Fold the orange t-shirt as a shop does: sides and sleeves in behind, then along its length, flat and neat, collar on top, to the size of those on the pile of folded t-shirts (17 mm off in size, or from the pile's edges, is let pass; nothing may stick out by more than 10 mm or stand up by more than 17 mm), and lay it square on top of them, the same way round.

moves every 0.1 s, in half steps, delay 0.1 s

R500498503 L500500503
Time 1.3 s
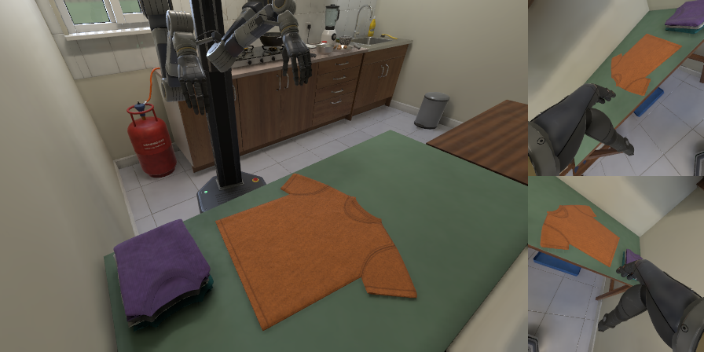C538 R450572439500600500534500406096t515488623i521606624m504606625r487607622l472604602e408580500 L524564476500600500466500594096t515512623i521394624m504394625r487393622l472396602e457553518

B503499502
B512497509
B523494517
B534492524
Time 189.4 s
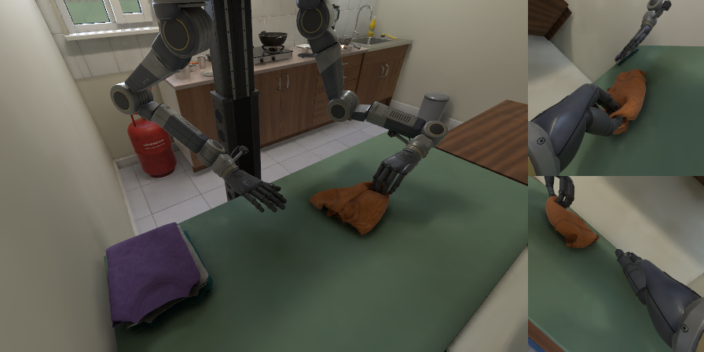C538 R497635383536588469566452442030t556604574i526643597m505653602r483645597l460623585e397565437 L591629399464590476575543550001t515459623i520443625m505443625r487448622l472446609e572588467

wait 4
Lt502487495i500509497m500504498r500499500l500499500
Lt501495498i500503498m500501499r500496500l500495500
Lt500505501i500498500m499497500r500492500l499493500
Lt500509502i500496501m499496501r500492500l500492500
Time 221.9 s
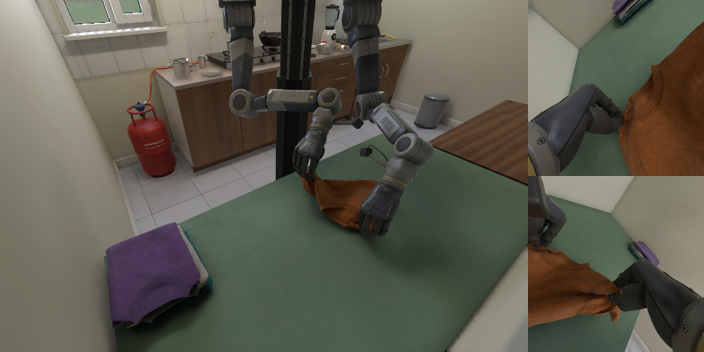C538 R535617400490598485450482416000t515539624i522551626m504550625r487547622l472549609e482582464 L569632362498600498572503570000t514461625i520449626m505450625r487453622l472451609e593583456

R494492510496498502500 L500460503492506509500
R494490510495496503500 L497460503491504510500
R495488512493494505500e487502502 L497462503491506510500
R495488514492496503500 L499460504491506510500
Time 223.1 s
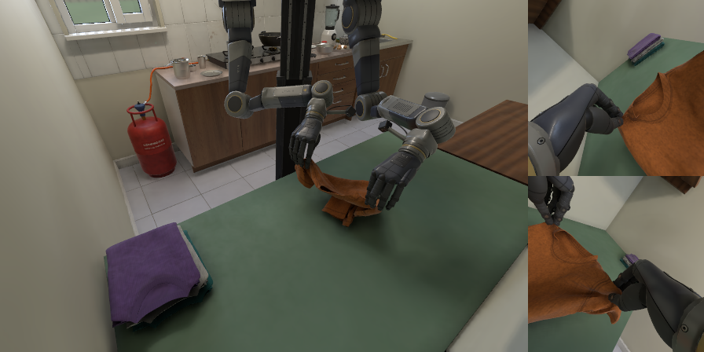C538 R532608405486594469459466415000t515539624i522551626m504550625r487547622l472549609e477585468 L567607362473594479575534556000t514461625i520450626m505450625r487453622l472451609e595585459

R493476507488494505500 L492464501491502513500
R490476505488494505500 L490464499491502513500
R489474504488496505500 L489464498489502512500
R488472505488496505500 L487464497489502512500
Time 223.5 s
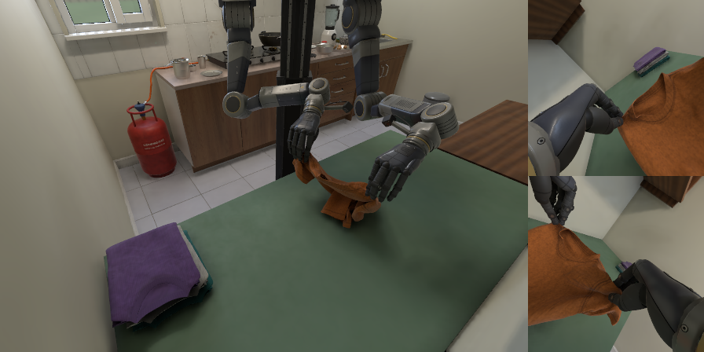C538 R530603406483590460464457417000t515539624i522551626m504550625r487547622l472549609e474586470 L565599361463589474572545553000t514461625i520450626m505450625r487453622l472451609e594585459

R486470504488496505500e484498500 L487466497491502513500
R487468502488496505500 L487466497491502513500
R487470499488496505500 L487470497492502512500
R489476501490496505500 L489474498492502509500
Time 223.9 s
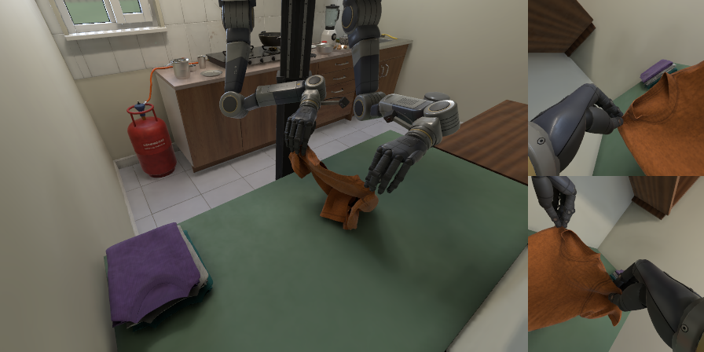C538 R528596406481585451469448421000t515539624i522552626m504550625r487547622l472549609e472586471 L562592360455583468568556548000t514461625i520450626m505450625r487453622l472451609e594585459

R490482502495498503500 L491482498495500506500
R495486503496500502500 L493486499496500504500
R496492502497500500500
hold
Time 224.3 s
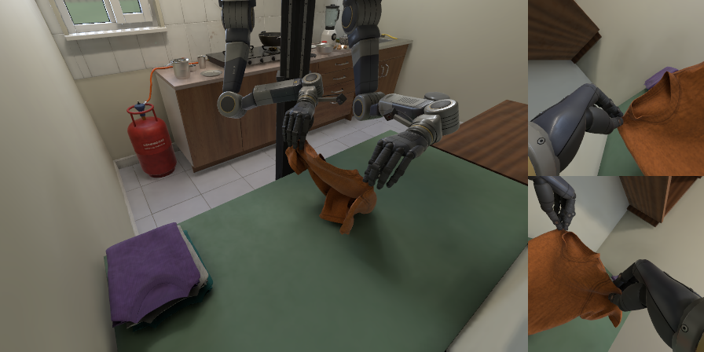C538 R526592406480582447471443423000t515539624i522552626m504550625r487547622l472549609e470587471 L560587359450579465565561545000t514461625i520450626m505450625r487453622l472451609e593584458

R499500501
hold
hold
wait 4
R496492502 L497492503499500501500
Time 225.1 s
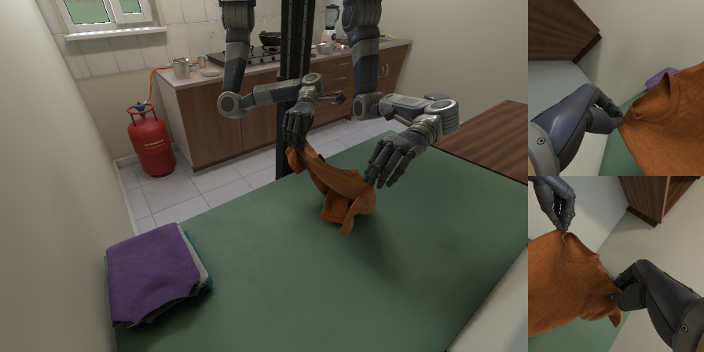C538 R526592406480582446472443423000t515539624i522552626m504550625r487547622l472549609e470587471 L560587359450579465565561545000t514461625i520450626m505450625r487453622l472451609e593584458

R494486500496500502500 L496486502498500506500
R492478501493498502500 L492478501495500509500
R490472502492498503500 L490470499492500509500
R489464501489498504500 L487462499491500510500
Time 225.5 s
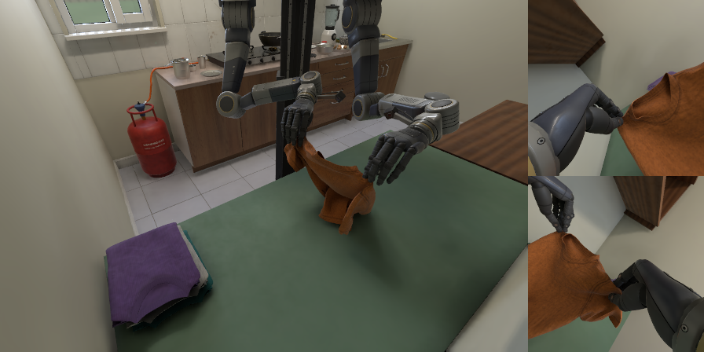C538 R525588405480580443473440425000t515539624i522552626m504550625r487547622l472549609e469586471 L559584358446575463562566543000t514461625i520450626m505450625r487453622l472451609e593584458

R486458498486498504500e488492489 L486458498491500513500
R484458500488498505500 L484456497490500515500
R483458498488500505500 L486454495490500515500
R486456498486500504500 L486456498490500515500
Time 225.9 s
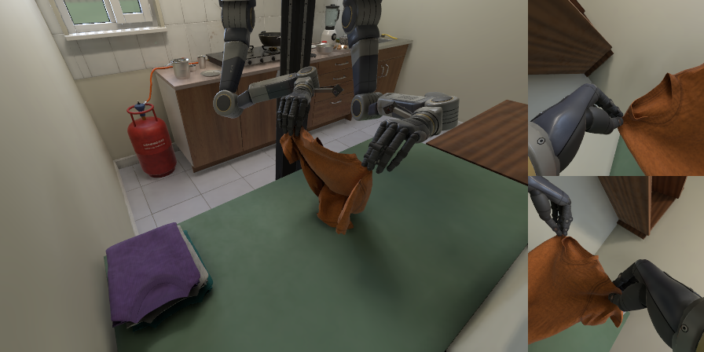C538 R522580404478574436476432430000t515539624i522552626m504550625r487547622l472549609e466585470 L556574357439567457555574538000t514461625i520450626m505450625r487453622l472451609e591584458

R486456498486498504500 L486456498488500516500
R484456500488498505500 L486456498488500516500
R483456498488498505500 L484456497490500515500
R484456497487498502500e485488487 L484456497491500513500
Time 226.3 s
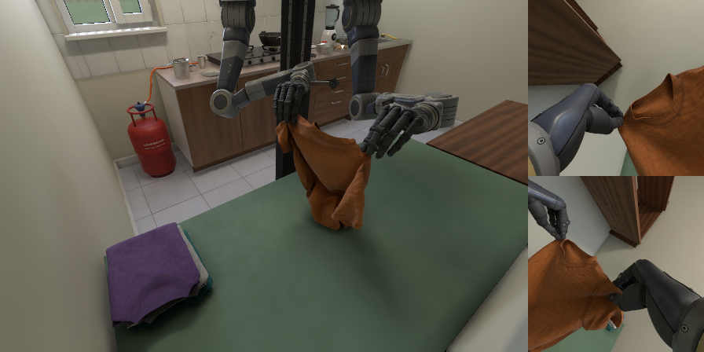C538 R518570403476566429479425437000t515539624i522552626m503550625r487547622l472549609e464584469 L553564356432555453546583531000t514461625i520450626m505450625r487453622l472451609e589584457

R484458497489500504500e485488484 L484456497491500510500
R486458498489500504500e488490487 L483456498491500510500
R484456500489500504500e488490489 L484456497492500512500
R484456500489498504500e487488488 L484456497492500512500
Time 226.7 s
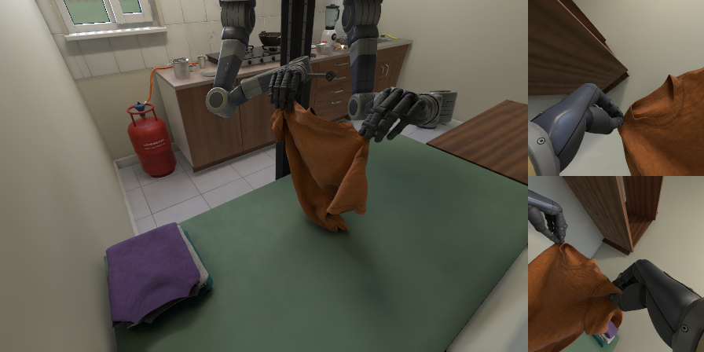C538 R515560402475559423481419444000t515539624i522552626m503550625r487547622l472549609e461582466 L549555355427546449538589526000t514461625i520450626m505450625r487453622l472451609e588583455

R484456497489498504500 L484456497492500512500
R484456497490500502500 L484454497492500512500
R484456497490500502500 L483456498491500510500
R486458498489498504500 L484456497491500510500
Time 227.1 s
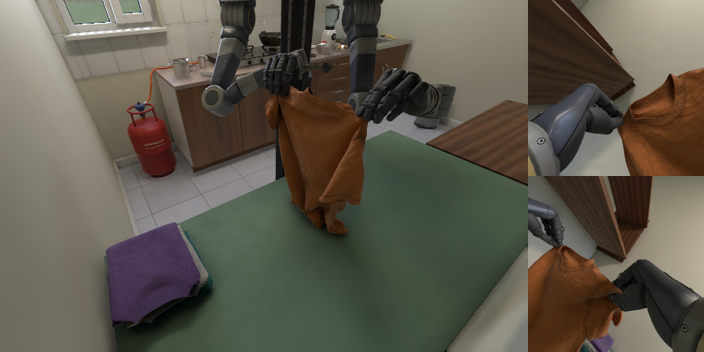C538 R512550401474553419484415450000t515539624i522552626m503550625r487547622l472549609e459579463 L546545353423536447530593521000t514461625i520450626m505450625r487453622l472451609e585582453

R484458497489500504500 L484458497492500512500
R486462498492500503500 L484462497494500510500m500506497
R489468498493500502500 L487468497493500507500
R492476501493500502500 L492476501495500506500
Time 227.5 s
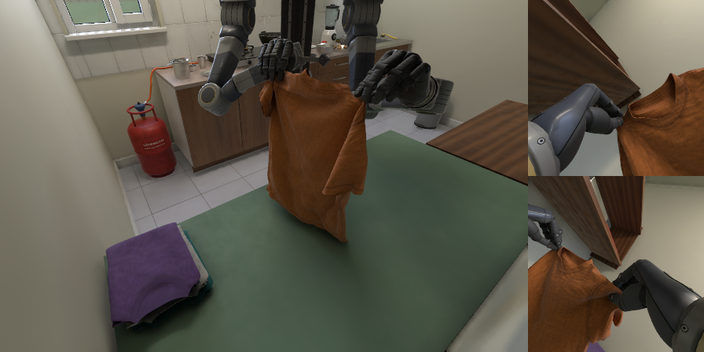C538 R508541400473546415486411456000t515539624i522552626m503550625r487547622l472549609e456577462 L542536352421527445523596515000t514461625i520450626m504450625r487453622l472451609e583580450

R496484502e490490491 L496484502496500504500
R499492501e493492493
R499496501 L499496501
hold
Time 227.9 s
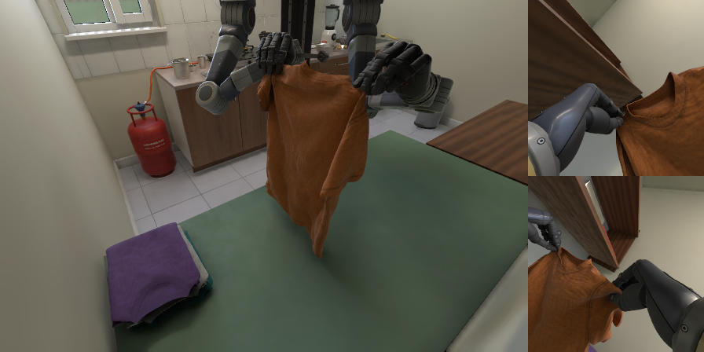C538 R508538399473544414487410458000t515540624i522552626m503550625r487547622l472549609e455575460 L541533351420524445520597513000t514461625i520450626m504450625r487453622l472451609e582579449

hold
hold
hold
R500500503
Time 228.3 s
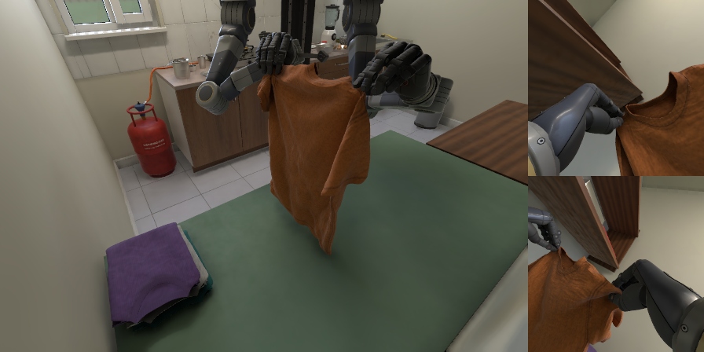C538 R508538399473544414487410458000t515540624i522552626m503550625r487547622l472549609e455575460 L541533351420524445520597513000t514461625i520450626m504450625r487453622l472451609e582579449

R502500504
hold
hold
hold
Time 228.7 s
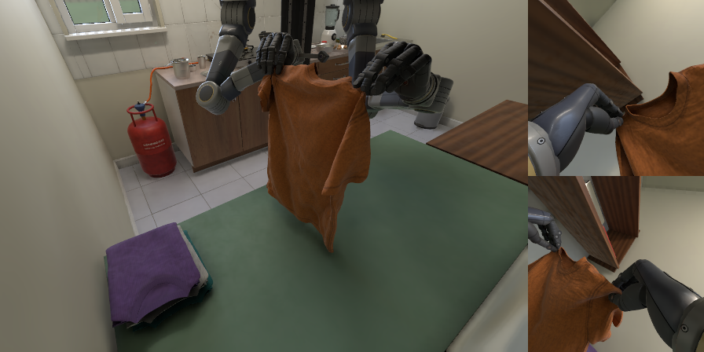C538 R508539399473544414487410458000t515540624i522552626m503550625r487547622l472549609e455575460 L541533351420524445520597513000t514461625i520450626m504450625r487453622l472451609e582579449

hold
hold
hold
hold
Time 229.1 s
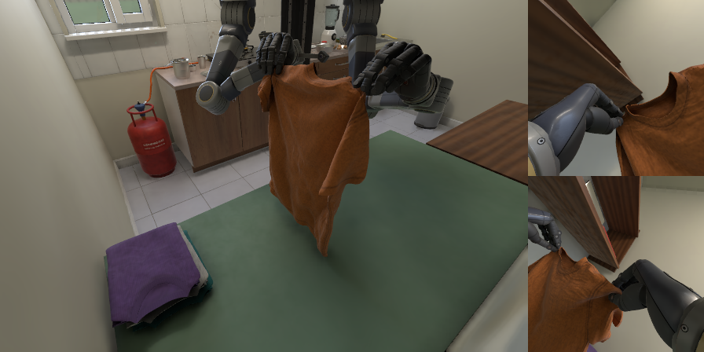C538 R508539399473544414487410458000t515540624i522552626m503550625r487547622l472549609e455575460 L541533351420524445520597513000t514461625i520450626m504450625r487453622l472451609e582579449

hold
hold
hold
hold
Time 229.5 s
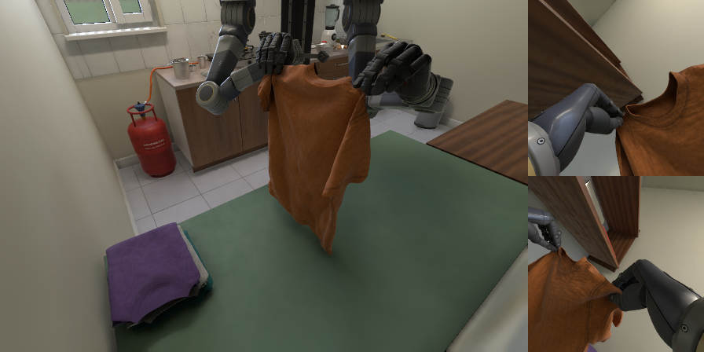C538 R508539399473544414487410458000t515540624i522552626m503550625r487547622l472549609e455575460 L541533351420524445520597513000t514461625i520450626m504450625r487453622l472451609e582579449

hold
hold
hold
hold
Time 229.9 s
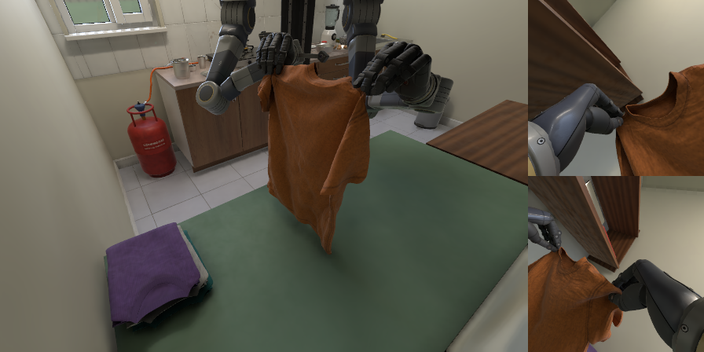C538 R508539399473544414487410458000t515540624i522552626m503550625r487547622l472549609e455575460 L541533351420524445520597513000t514461625i520450626m504450625r487453622l472451609e582579449

hold
hold
hold
L500500503
R504502504 L505502507
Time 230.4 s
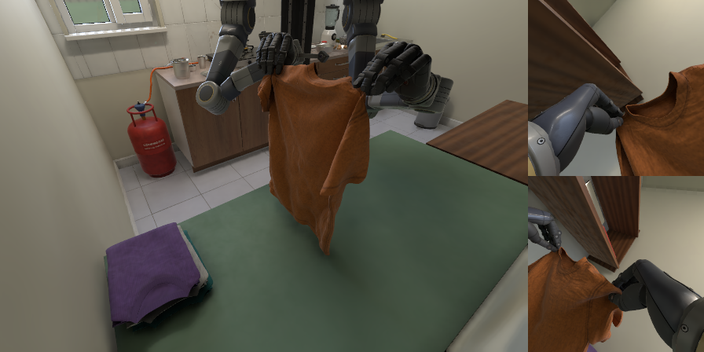C538 R508539399473544414487410458000t515540624i522552626m503550625r487547622l472549609e455575460 L541533351420524445520597513000t514461625i520450626m504450625r487453622l472451609e582579449

R510506509501500499500 L509506511501500499500
R516510515504500498500 L518510516503500497500
R524514518504500498500 L525516520504500496500
R530518521506500500500e529518507 L531520522504500496500
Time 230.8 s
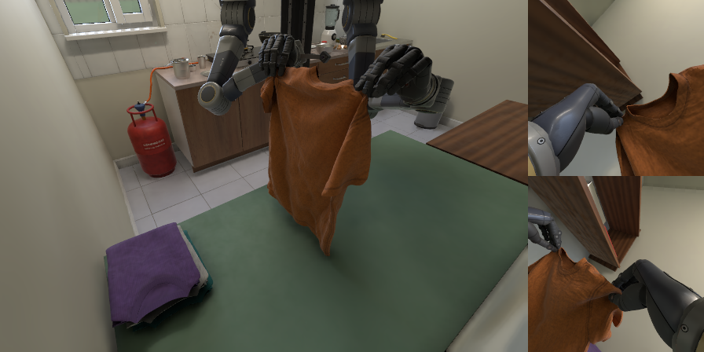C538 R510540401473546415486411457000t515540624i522552626m503550625r487547622l472549609e457576460 L543535353421526445522597514000t514461625i520450626m504450625r487453622l472451609e583580451

R533522523507500498500e539528519 L534526525504500493500
R533526523508498497500e540530527 L536528526504500493500
R530528524508498497500e536528529 L533530526505500494500
R528530522508498497500e533524532 L530530524505500494500
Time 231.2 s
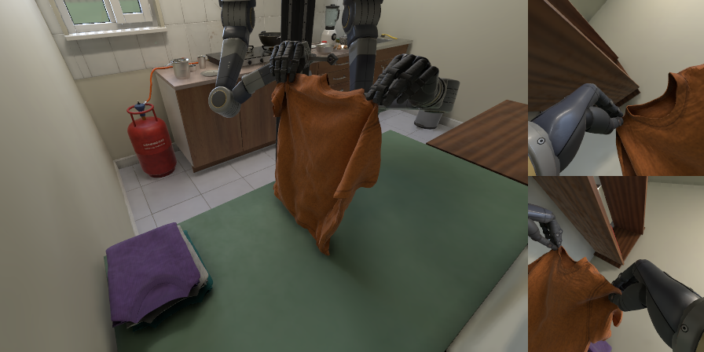C538 R517545405475550418485414452000t515540624i522552626m503550625r487547622l472549609e465581463 L551541358422531446526595518000t514461625i520450626m504450625r487453622l472451609e586583455

R530534521508498497500e530522529 L531532522505500491500
R530534521510498498500e524514521 L531534522505500491500
R530534521510498498500 L531536522505500491500
R527534521508498497500e519510517 L530534521505502491500
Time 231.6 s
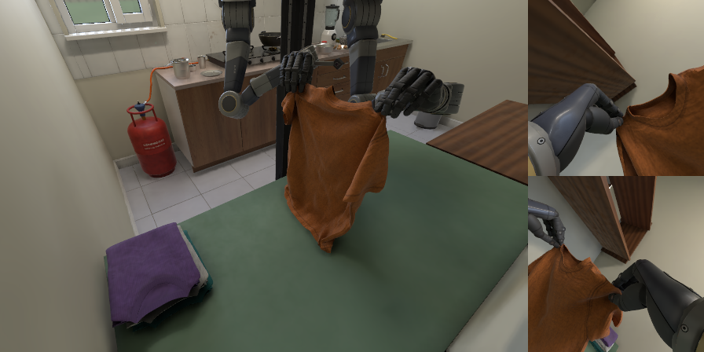C538 R524553409477557421484418446000t515540624i522552626m503550625r487547622l472549609e472586469 L558549362424538447531593522000t514461625i520450626m504450625r487453622l472451609e588586459

R527536521508498497500e521514524 L528536522507502493500
R528536522510498498500e521510521 L528534522507500493500
R528534522510498498500e520508520 L528534522505500491500
R528534520508498497500e518510522 L530534521505500491500
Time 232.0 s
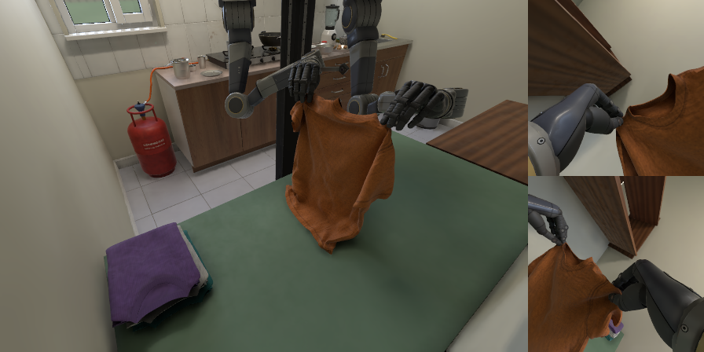C538 R531561414479562425483422440000t515540624i522552626m503550625r487547622l472549609e477588473 L565557367426545449537589525000t514461625i520450626m504450625r487453622l472451609e590587463

R528534520508496497500 L530534521505500491500
R527534521510496498500 L528534522505500491500
R527534521510496498500 L530534524506500490500
R527534521508496499500 L528534522506500490500
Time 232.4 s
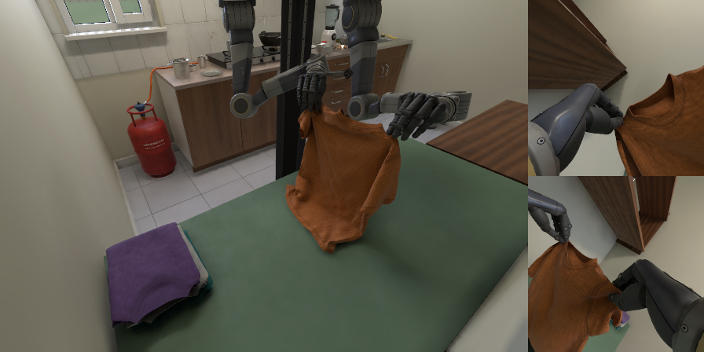C538 R537570418482568429483427434000t515540624i522552626m503550625r487547622l472549609e480589476 L572565371430551451542586529000t514461625i520450626m504450625r487453622l472451609e592588466

R527534521508496499500 L528534522505500491500
R527534521508496497500 L528534522507500493500
R527534521508496497500e513504509 L528534522508500491500
R527534521510496498500e515506516 L530534521506500490500
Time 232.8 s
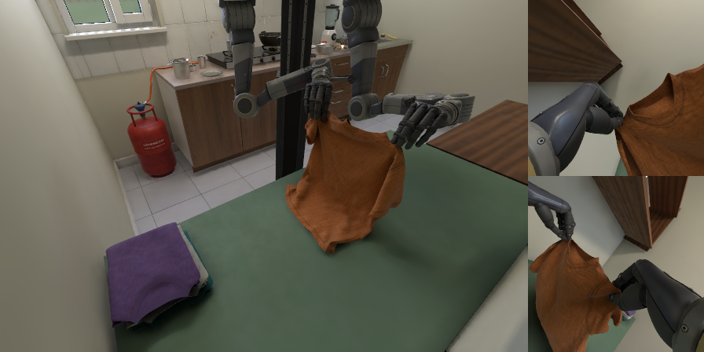C538 R544578422485573433485431429000t515540624i522552626m503550625r487547622l472549609e483589477 L579574376433558453548581533000t514461625i520450626m504450625r487453622l472451609e593589469

R527532521510496498500e516502512 L527534521505502491500
R524530518508496497500 L525530520504502493500
R519524514505496497500 L519524517505500494500
R513518512504498498500 L513518512504500496500
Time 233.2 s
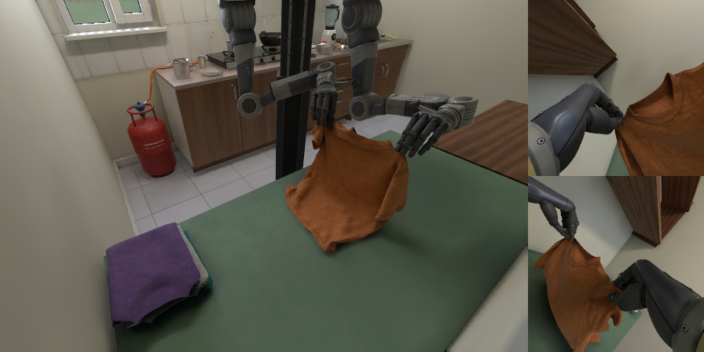C538 R550585426488577438485436424000t515540624i522552626m503550625r487547622l472549609e486590479 L586581380437564456553577536000t514461625i520450626m504450625r487453622l472451609e595590470

R508512509503500500500 L508512509501500496500
L503504505
L500500503501500499500
hold
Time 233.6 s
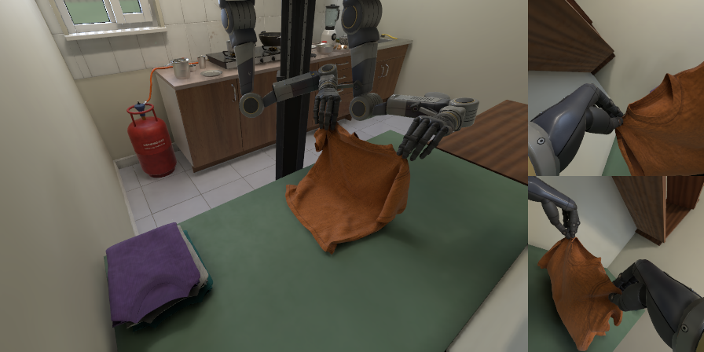C538 R553588428489579439486438423000t515540624i522552626m503550625r487547622l472549609e488590479 L589585382439567457555575537000t514461625i520450626m504450625r487453622l472451609e595590471

hold
hold
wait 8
L496498502
R494500500 L494498500 B499501500
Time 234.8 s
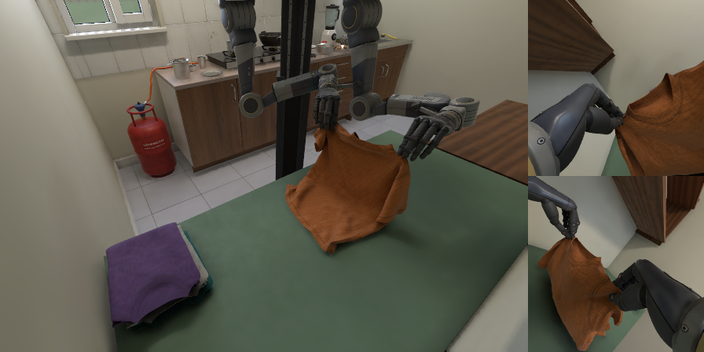C538 R553588428489579439486438423000t515540624i522552626m503550625r487547622l472549609e488590479 L589585382439567458555574538000t514461625i520450626m504450625r487453622l472451609e595590471

R491500498 L491498498 B498503500
R490498496 L490498496 B497504500
R490498496 L490498496 B496505500
R487498494 L487498494 B495506500
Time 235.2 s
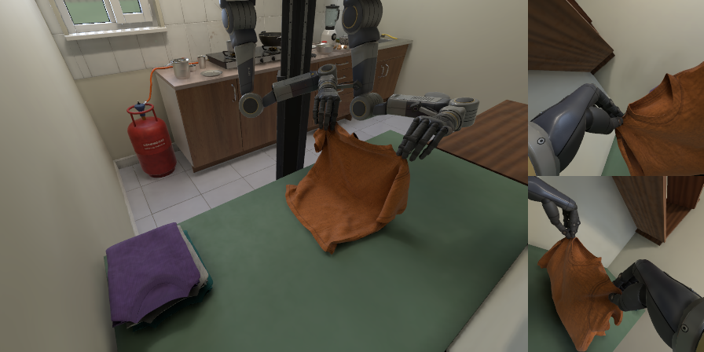C538 R552588428489579439486438423000t515540624i522552626m503550625r487547622l472549609e487590481 L588585381439567458555574538000t514461625i520450626m504450625r487453622l472451609e596590471

R484498491 L483498493 B494507500
R481498491 L480498490 B493508500
R478500489 L478498489 B492509500
R478500489 L478498489 B491510500
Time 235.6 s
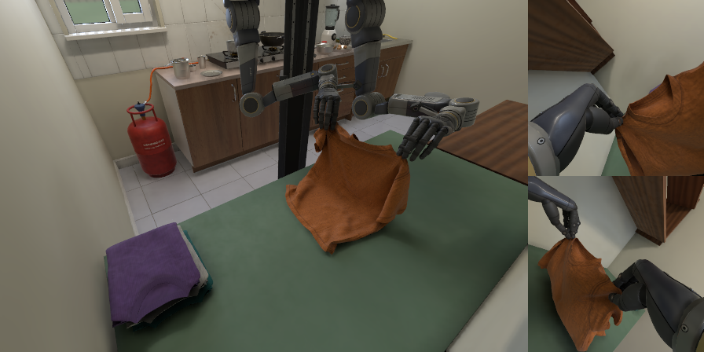C538 R552588428489579439486438423000t515540624i522552626m503550625r487547622l472549609e488591485 L588585381439567458555574538000t514461625i520450626m504450625r487453622l472451609e598590473

R477498487 L477498487 B491510500
R475498486 L475498486e503500497 B491511500
R474500485 L474498485 B491511500
R472498483 L475498483 B490512500
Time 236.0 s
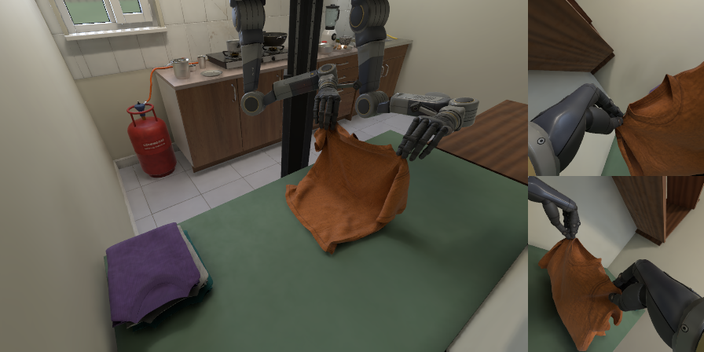C538 R552588428489579439486438423000t515540624i522552626m503550625r487547622l472549609e489593492 L588585382439567458555574538000t514461625i520450626m504450625r487453622l472451609e603590476

R472498483 L474496485 B489512500
R471498485 L472496486 B489512500
R472498486 L472498486 B490512500
R472500483 L471498485 B490513500
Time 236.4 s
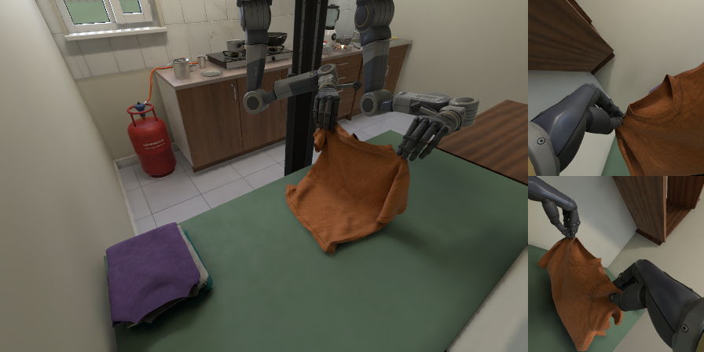C538 R552588428489579439486438422000t515540624i522552626m503550625r487547622l472549609e491594501 L588585382439567458555574538000t514461625i520450626m504450625r487453622l472451609e608589478

R472500483 L471500482 B490513500
R474500485 L475500483 B490512500
R475498486 L475498486 B490511501
R474498487 L474496487 B490511501
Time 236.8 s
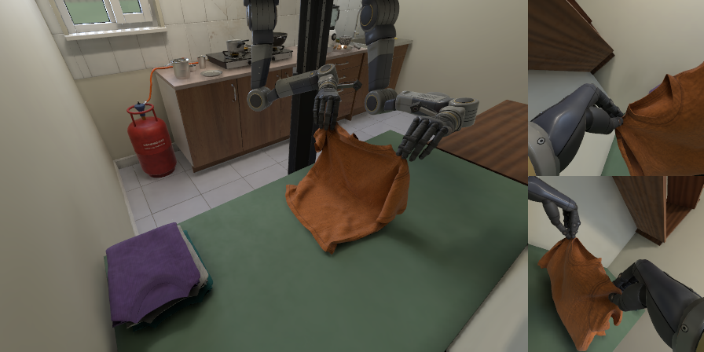C538 R552588428489579439486438423000t515540624i522552626m503550625r487547622l472549609e495595511 L588585381439567458555574538000t514461625i520450626m504450625r487453622l472451609e613589480

R474498487 L477496487 B491510500
R478500489 L479498487 B492510499
R481500488 L479500487 B493509500
R481498488 L480500490 B493508500
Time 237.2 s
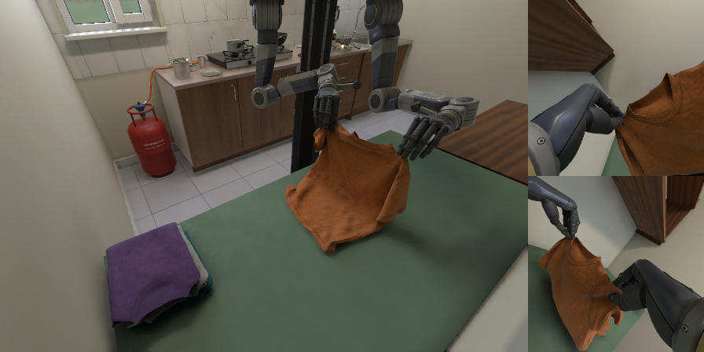C538 R552588428489579439486438423000t515540624i522552626m503550625r487547622l472549609e500595519 L588585382439567458555574538000t514461625i520450626m504450625r487453622l472451609e617588482

R484498491 L484498491 B494507500
R486500495 L486496495 B495506500
R488500495 L487496497 B496505500
R490498496 L490498496 B497504500
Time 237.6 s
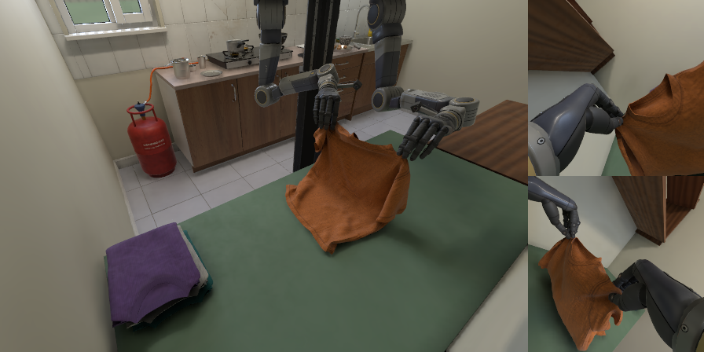C538 R553588428489579439486438423000t515540624i522552626m503550625r487547622l472549609e503595523 L589585382439567458555574538000t514461625i520450626m504450625r487453622l472451609e620587483

R493498499 L494500498 B498503500
R496500499 L497500500
hold
hold
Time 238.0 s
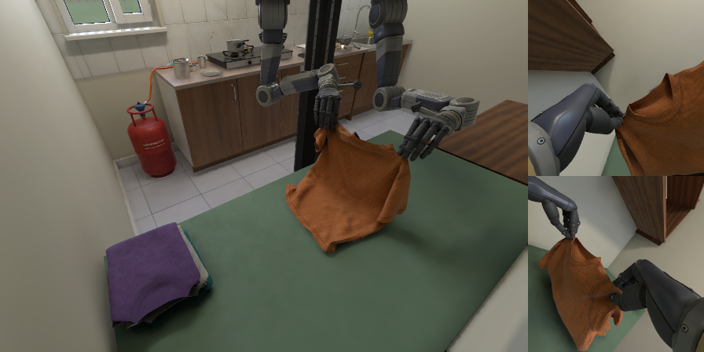C538 R553588428489579439486438423000t515540624i522552626m503550625r487547622l472549609e504595525 L589585382439567458555574538000t514461625i520450626m504450625r487453622l472451609e621587483

R497498503 L497498503
hold
hold
hold
